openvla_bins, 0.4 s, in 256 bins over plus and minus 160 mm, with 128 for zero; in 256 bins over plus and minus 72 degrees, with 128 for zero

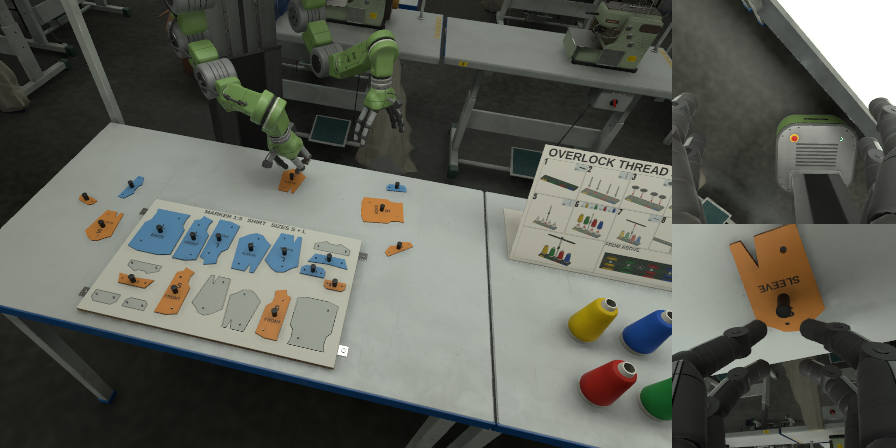R -122 -178 1178, 15 35 92, -87 -41 29, 24, tips 18 -20 146, 18 20 146, -18 20 147, -18 -20 146. L 135 -282 1251, 3 77 64, -84 37 -40, 126, tips 18 74 147, 18 -74 147, -18 -74 147, -18 74 147. Base. Camera 826, 6 -66 -75

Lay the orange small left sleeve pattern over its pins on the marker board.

127 133 134 128 128 128 49 128 128 128 128 128 128 128 128 128 128 128 128 128 128 128 128 128 128 255 128 128 128 128 128 128 128 128 128 128 128 128 128 128 128
